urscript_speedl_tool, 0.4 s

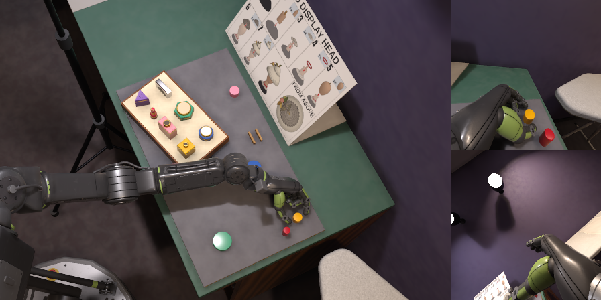R -112 1076 -40, 31 3 95, 92 -27 -29, 96, tips 15 -12 123, 21 106 124, 4 106 125, -13 107 122, -28 104 102. L 239 1457 382, 37 64 -67, -88 0 -48, 21, tips 15 -22 124, 16 -73 125, 6 -44 74, -10 -40 66, -21 -39 60. Base. Camera 1486, 3 93 36, 100 -3 0

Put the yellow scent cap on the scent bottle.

speedl(in_tool([0.000, 0.000, 0.000, 0.00, 0.00, 0.00]), a=5) # right
rq_move(0) # right
set_thumb([0.000, 0.000, 0.000]) # right
set_index([0.000, 0.000, 0.000]) # right
set_middle([0.000, 0.000, 0.000]) # right
set_ring([0.000, 0.000, 0.000]) # right
set_little([0.000, 0.000, 0.000]) # right
speedl(in_tool([-0.003, 0.000, 0.004, 0.00, 0.00, 0.00]), a=5) # left
rq_move(218) # left
set_thumb([0.000, -0.013, 0.000]) # left
set_index([0.000, 0.011, 0.000]) # left
set_middle([0.000, 0.000, 0.000]) # left
set_ring([0.000, 0.000, 0.000]) # left
set_little([0.000, 0.000, 0.000]) # left
set_base([0.000, 0.000, 0.000])
